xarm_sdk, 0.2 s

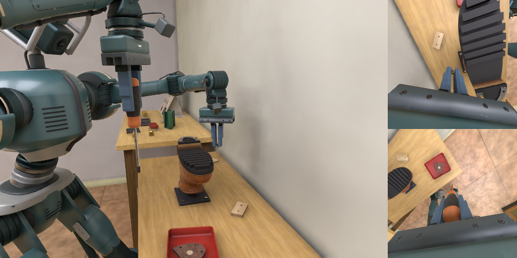R 421 -151 408, 0 1 -100, 10 -99 -1, 27. L 507 224 223, 0 0 -100, -100 0 0, 8. Base. Camera 685 -585 469, -30 93 -23, 95 30 -3
right.set_servo_cartesian([421.2, -151.5, 407.6, -179.6, 0.1, 6.0])
right.set_gripper_position(210)
left.set_servo_cartesian([506.7, 224.2, 223.0, -179.9, 0.1, -90.2])
left.set_gripper_position(59)
base.move(0.0, 0.0, 0.0)

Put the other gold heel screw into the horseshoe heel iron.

right.set_servo_cartesian([421.2, -151.7, 407.8, -179.7, 0.1, 6.0])
right.set_gripper_position(0)
left.set_servo_cartesian([457.3, 236.6, 244.0, -180.3, 0.0, -90.1])
left.set_gripper_position(56)
